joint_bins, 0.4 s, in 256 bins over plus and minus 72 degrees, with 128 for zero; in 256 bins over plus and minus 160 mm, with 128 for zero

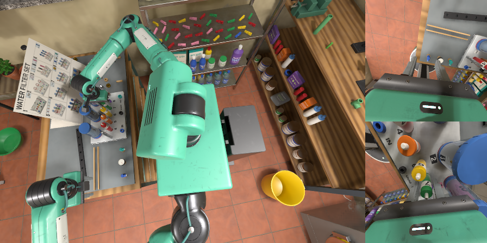R joints 71 64 -78 121 -100 90 149, 479 -310 1005, 0 -1 -100, 100 -6 0, 36. L joints 93 38 -83 121 -83 96 89, 465 118 1130, 0 0 -100, 11 -99 0, 50. Torso joints 717. Base. Camera 73 113 1836, -2 -31 -95, -99 10 -1

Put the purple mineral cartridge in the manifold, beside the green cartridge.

131 128 130 129 132 132 128 83 128 128 128 128 128 128 128 115 128 128 128 128
